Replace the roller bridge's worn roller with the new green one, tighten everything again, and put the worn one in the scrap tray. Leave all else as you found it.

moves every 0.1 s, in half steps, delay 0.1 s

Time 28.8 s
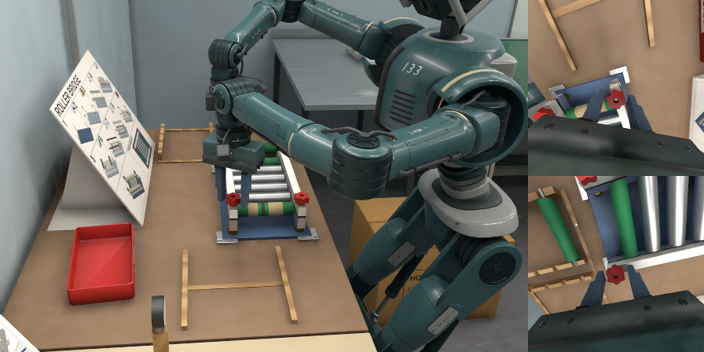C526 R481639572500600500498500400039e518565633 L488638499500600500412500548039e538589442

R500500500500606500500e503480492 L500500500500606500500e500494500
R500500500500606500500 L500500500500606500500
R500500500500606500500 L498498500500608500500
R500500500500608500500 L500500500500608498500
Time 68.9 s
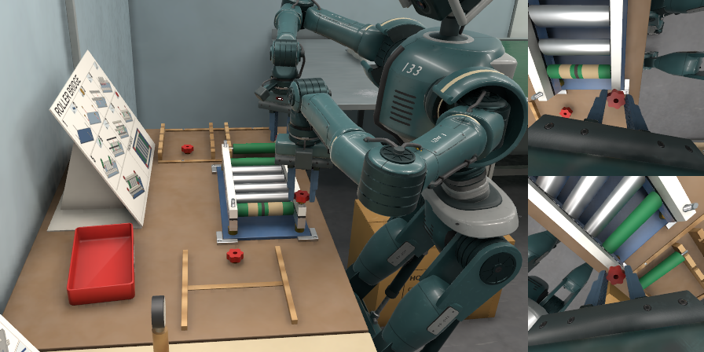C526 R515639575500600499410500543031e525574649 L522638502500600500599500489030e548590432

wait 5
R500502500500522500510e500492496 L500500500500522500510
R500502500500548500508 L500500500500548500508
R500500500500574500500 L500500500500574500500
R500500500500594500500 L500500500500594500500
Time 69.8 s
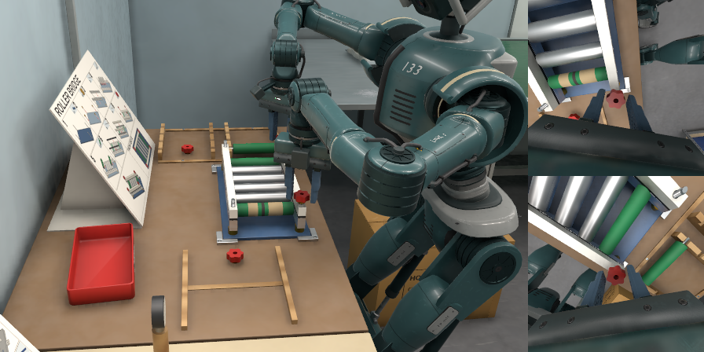C526 R515639575500600499423500564039e525573649 L522638502500600500594500465038e547590432

R500500500500602500500e502488498 L500500500500602500500
R500500500500604500500 L500500500500604500500
R500498500500604500500 L500500500500604500500
R500500500500604500500e500492498 L500500500500606500500e500496500
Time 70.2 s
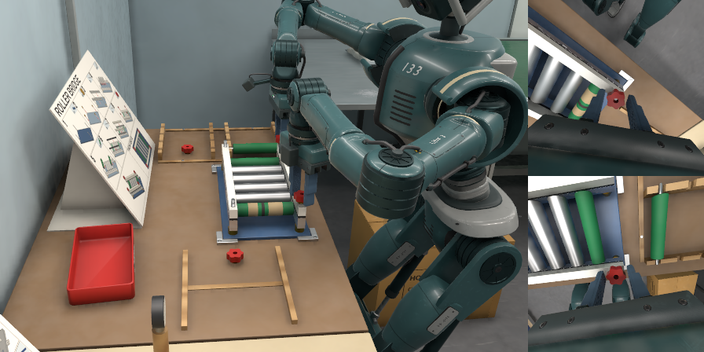C526 R515639575500600500490500599039e525571648 L522638502500600500543500410038e547591432

R500500500500604500500 L500500500500606500500
R500500500498606500500e504486498 L500500500502604500500
R500500500498604500500 L500500500502604500500
R500500500500604500500 L500500500500604500500
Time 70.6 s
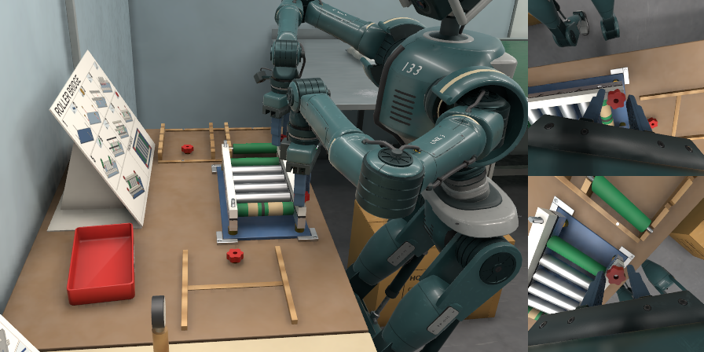C526 R515639575500600500564500576039e525569648 L522638502500600500465500406038e547591432

R500500500500604500500 L500500500500604500500
R500500500500604500500e502488498 L500500500502604500500
R500500500500604500500 L500500500502604500500
R500500500500606500500 L500500500500606500500e498496502
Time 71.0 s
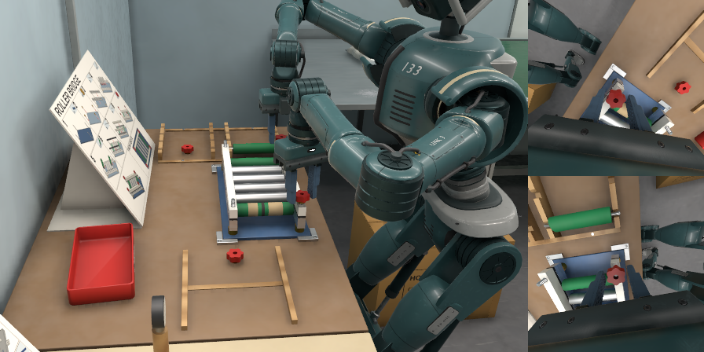C526 R515639575500600501600500508039e525567647 L522638502500600500409500459038e547592432

R500500500500606500500 L500500500500604500500
R500500500500604500500e502486498 L500500500502604500500
R500500500500604500500 L500500500502606500500
R500500500500604500500 L500500500500604500500
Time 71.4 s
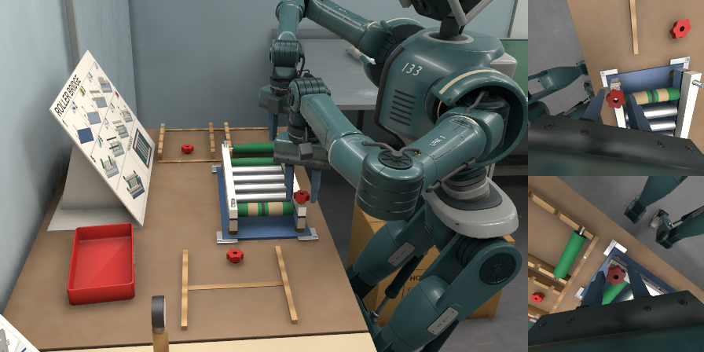C526 R515639575501600500575500434039e526565646 L522638502500600500407500537038e547592432

R500500500500606500500e504486498 L500500500500604500500
R500500500500604502500 L500500500500604500500
R500500500500604502500 L500500500500606500500
R500500500498604500500 L500500500502606500500e500496502
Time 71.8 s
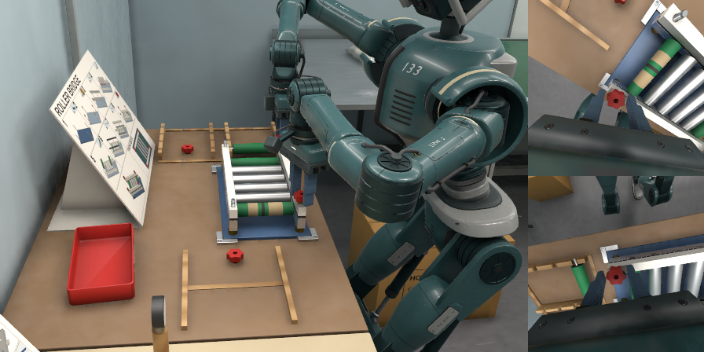C526 R515639575500600500506500400039e526562646 L522638502500600500462500592038e547593432

R500500500498606500500e506482496 L500500500502604500500
R500500500500604500500 L500500500500604500500
R502498498500604500500 L500500500500604500500
R500500500500594500489 L500500500500594500489
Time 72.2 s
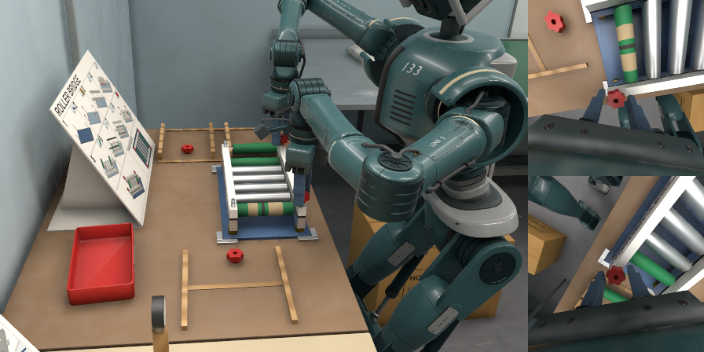C526 R515639575500600500433500426039e527559645 L522638502500600500539500592038e547592432

R500500500500538500500 L500500500500540500500
R500500500500474498500 L500500500500474500500
R500500500500430498500e498506502 L500500500500428500500
R500500500500404500500 L500500500500404500500
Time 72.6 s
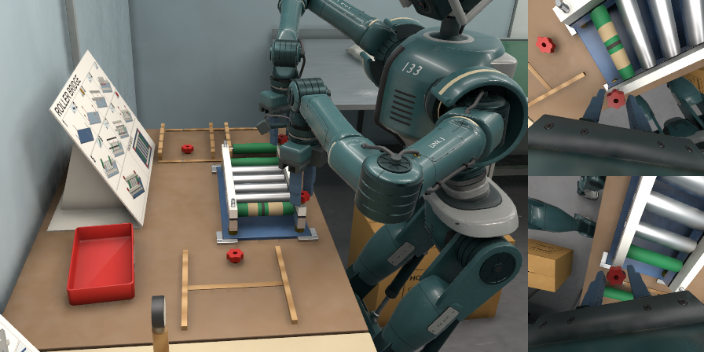C526 R516639575501600500424500435038e527559645 L522638502500600500550500587038e547593432

R500500500500394502500 L500500500500396500500
R500500500500392500500 L500500500500392500500e502492498
R500500500500392500500 L500500500500392500500
R500500500500394500496 L500500500498392500496
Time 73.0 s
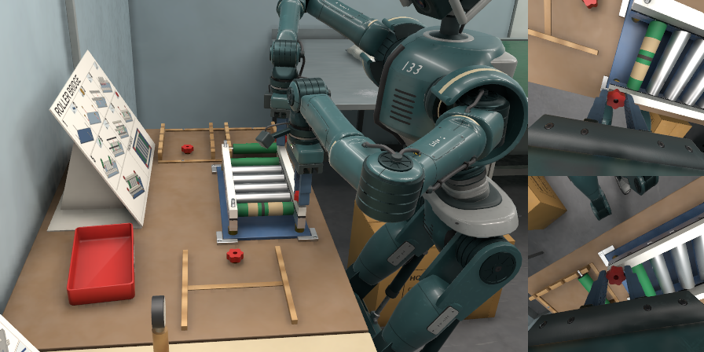C526 R516639575501600500494500400031e526561645 L522638502500600500473500596031e547592432

R500500500500392500500e500510502 L500500500498392500500
R500500500500392500500 L500500500500394500500
R500500500500394500500 L500500500500394500500e500494500
R500500500500394500500 L500500500500392500500
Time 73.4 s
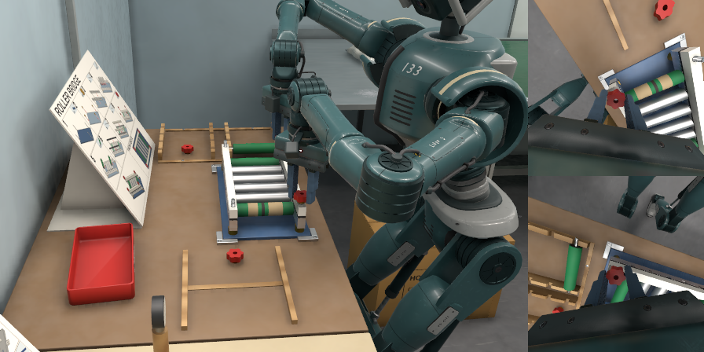C526 R516639575501600500568500427030e526564646 L522638502500600500412500547030e547592432

R500500500500392500500e498508502 L500500500500390500500
R500500498500392500500 L500500500500392500500
R500500498500392500500 L500500500500394500500
R500500498500392500500e498508502 L500500500500394500500
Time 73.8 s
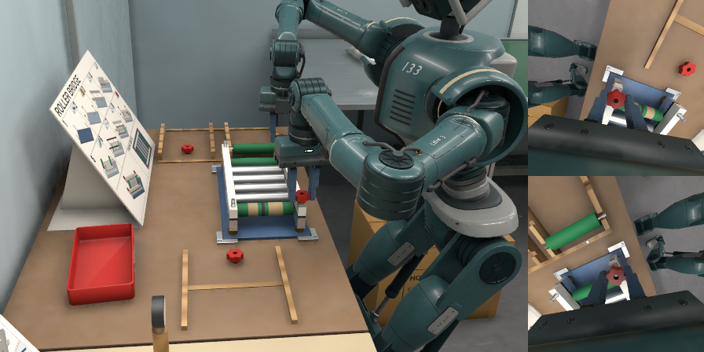C526 R515639575500600501600500500030e526566647 L522638502500600500406500467030e547592432

R500500498500392500500 L500500502500392500500
R500500500500392500500 L500500500500392498500e498490502
R502500500500394500500e500506504 L500500500500392498500
R502500500500394500500 L500500500500392500500
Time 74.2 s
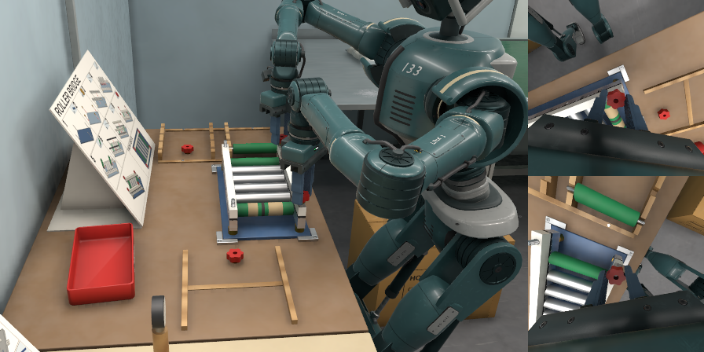C526 R515639575500600500568500573030e525569648 L522637502500600500459500409030e547591432

R502500500500392500500 L500500500498392500500
R502500500500392500500e500508502 L500500500498392500500
R502500500500392500500 L500500500500392500500
R502500500500392500500 L500500500500394500500
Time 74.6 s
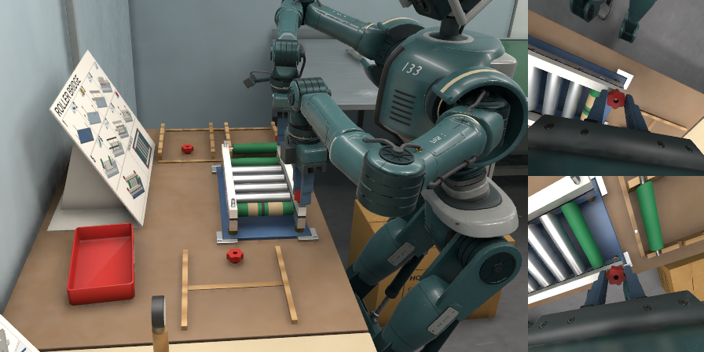C526 R515639575499600500494500600030e525570648 L522637502500600500539500408030e547590432

R502500500502392500500e498506500 L500500500498392500500
R502500500502392500500 L500500500498392500500
R502500500500392500500 L500500500500394500500
R500498500500400500500e500504502 L500498500500400500500
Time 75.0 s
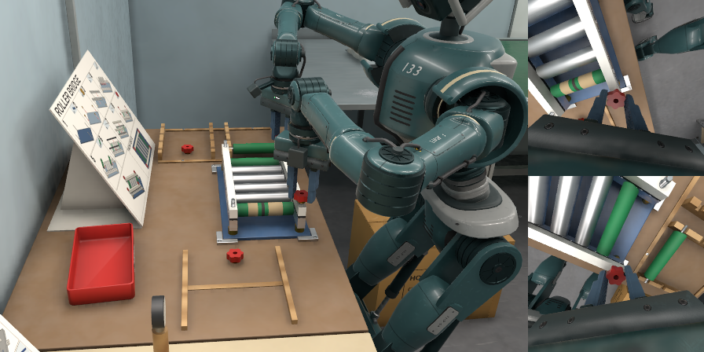C526 R515639575500600500422500563030e525572649 L522637502500600500594500466030e547590432

R500496500500438500500 L500496500500438498500
R500494500 L500494500500480500500
hold
R500498500500500500500 L500498500500500500500
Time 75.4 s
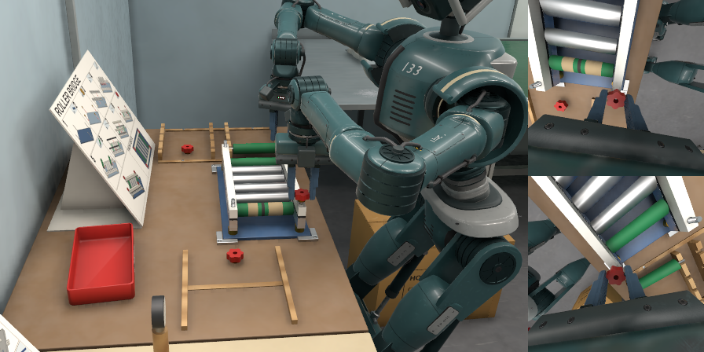C526 R515638575500600499405500530030e525573649 L522637503500600500600500503030e547589432

hold
hold
R500480502500502500500 L500484500
R499462508500506500500 L502468496500504500500
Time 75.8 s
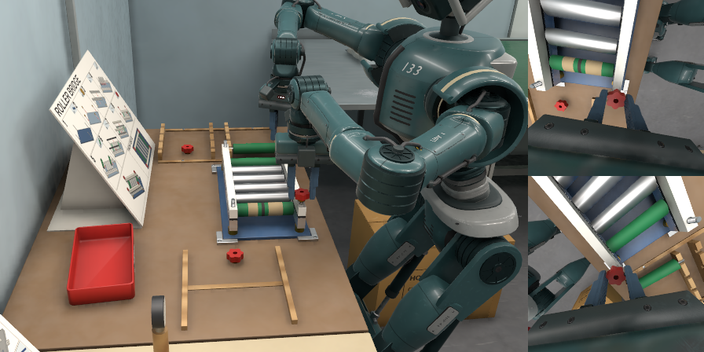C526 R515637575500600499405500530030e525573649 L522636502500600500600500503030e547589432

R490468531500528500500 L503470482500522500500
R480482556500554500500 L505482464500542500500
R473496574502570500500 L506496447500558500500
R470504580502578500500e550510551 L508508439500568500500
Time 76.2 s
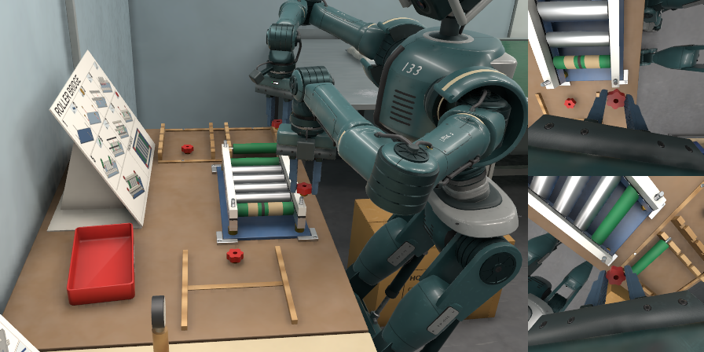C526 R511632586500600500421500562030e533573658 L523631495500600500597500474030e553588427

R468506584500580500500e554512548 L508516437500570500500
R468506584500580500500e553518546 L508520441500568500500
R470508584500580500500e549518537 L507536455500554500500
R470508584500580500500 L504554470500536500500
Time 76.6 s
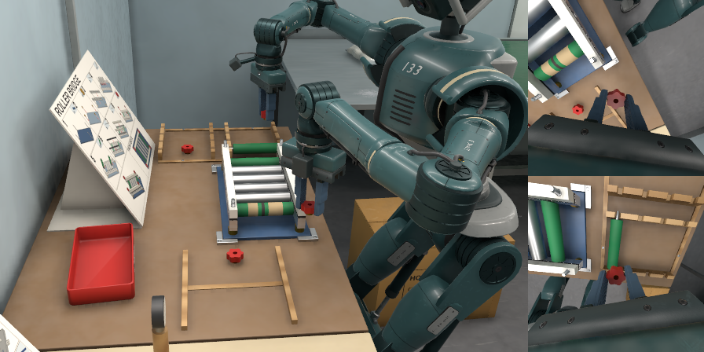C526 R505633602500600499464501593030e541575666 L525635484500600500576500435030e563590421

R470506584502580500500 L501562486500518500500
R470510582502580500500 L500558496
R471520576500574500500 L500552500
R476532564500560500500 L500544500e502508500
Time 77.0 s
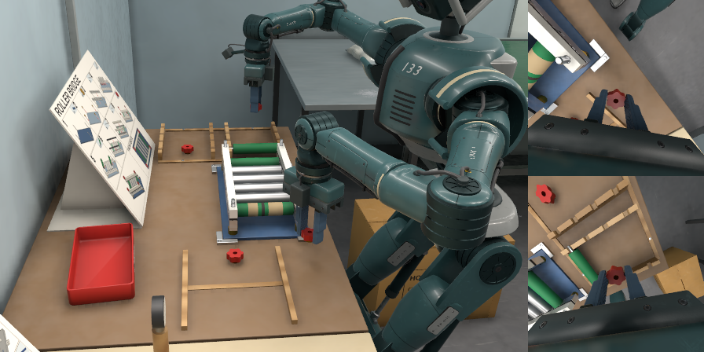C526 R498635620500600500525500597030e551579672 L525648481500600500568500427030e568594419

R487550539500538500500 L502536500
R495564514 L500528500
R498566502 L500522500
R498556498 L500514500
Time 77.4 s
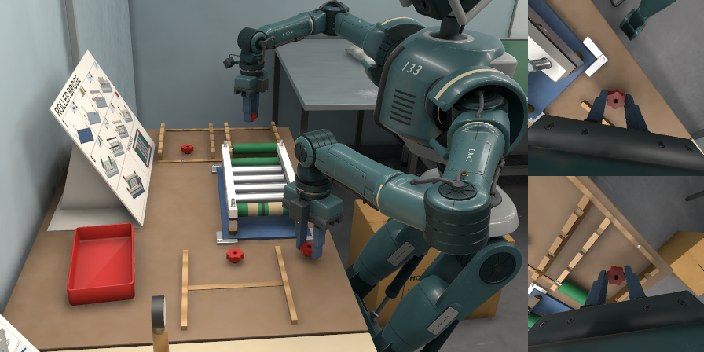C526 R496647627500600500547500589030e554583674 L525655481500600500568500427030e568597419

R500544498500500500500
R500536500
R500526500
R500516500
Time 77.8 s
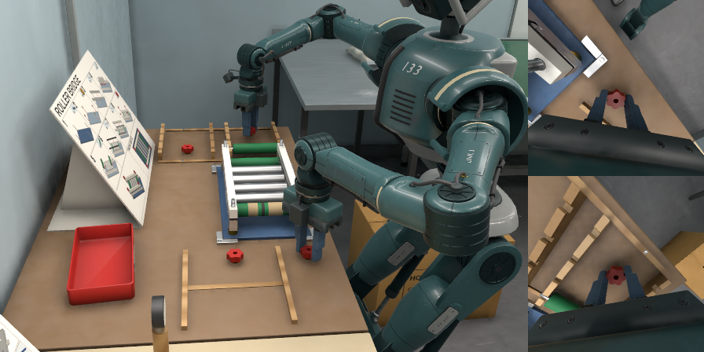C526 R496657627501600500547500589030e552585674 L525656481500600500568500427030e568597419

R500508500500500502500
R500502500
hold
hold
L500502500
L500504500
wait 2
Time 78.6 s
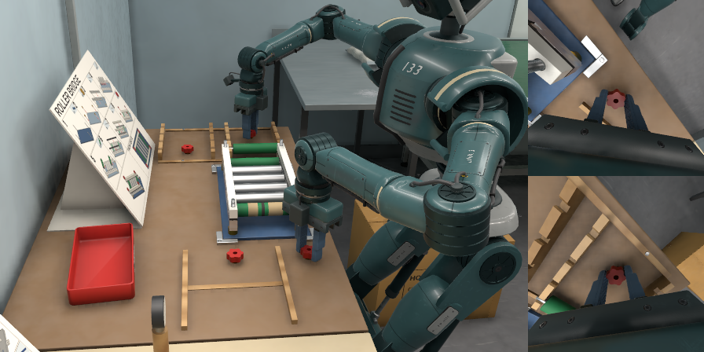C526 R496658627499600500546500589030e552586674 L525656481500600500568500427030e568597419

R500502500
R500504500
hold
hold
R500500500 L500500500
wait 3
R500500500500500500522 L500500500500500500522
hold
hold
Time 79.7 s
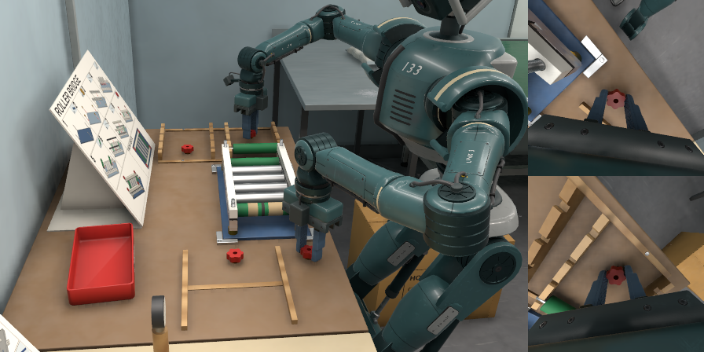C526 R496658627500600500546500589036e552586674 L525656481500600500568500427031e568597419

hold
hold
hold
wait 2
R500482500 L500480500500506500487
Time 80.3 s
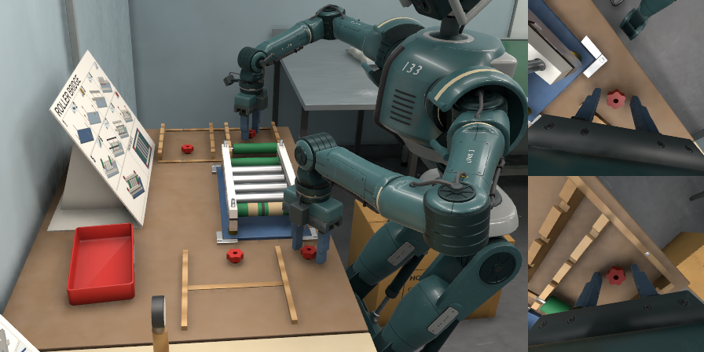C526 R496658627500600500546500589052e552586674 L525656481500600500568500427052e568597419

R500460500 L500456500500512500500
R502438498500498500500 L500430500500518500500
R501428490500494500492 L498414502500524500500
R500430468500482500500 L489414515500536500500
